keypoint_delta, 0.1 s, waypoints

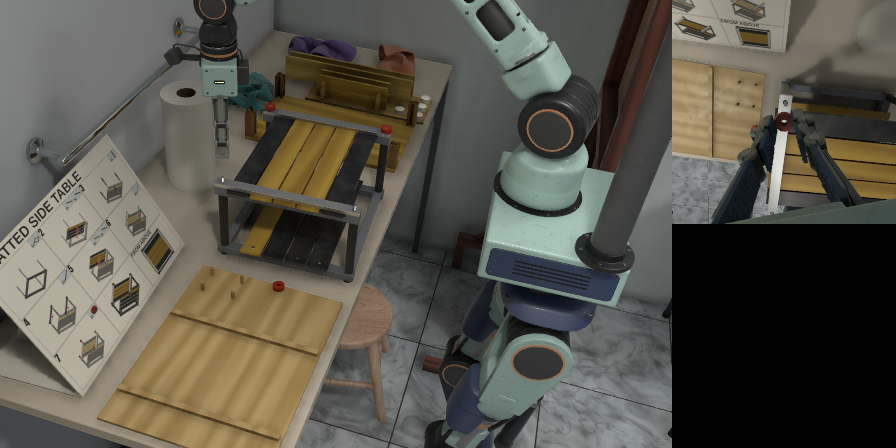R -163 775 1180, 0 100 0, -12 0 99, 23. Camera 1049, 4 63 78, 100 -7 0

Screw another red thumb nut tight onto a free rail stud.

R497508502506500507497500494
